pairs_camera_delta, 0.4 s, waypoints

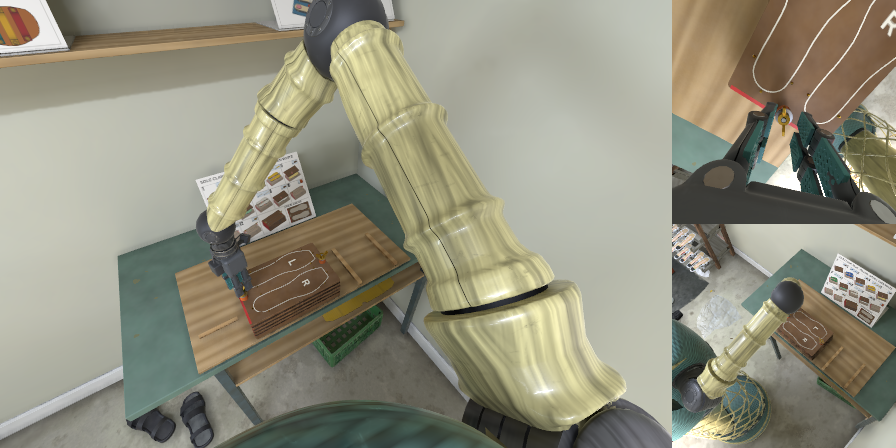R -283 176 808, 0 74 67, 76 44 -49, 30. Base. Camera 844, 0 -74 -68

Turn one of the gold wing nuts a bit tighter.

position x=+36 y=-32 z=+2 rotation rx=+0.5 ry=-21.5 rz=-19.0 grip=+12 | base forward=+0 left=+0 turn_left=+0.0
